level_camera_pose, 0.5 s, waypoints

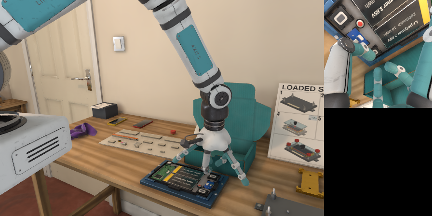R 145 393 665, 1 99 14, 52 -12 85, 27, tips 0 -21 133, 112 -37 129, 12 17 132, -13 17 132, -112 -36 130. Base. Camera 442, -1 27 96, 100 4 0
R536598416501599514552488585027t500500500i500500500m500500500r500500500l500500500 B500500500

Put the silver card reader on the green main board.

R511585439524594523547468583026m500499500
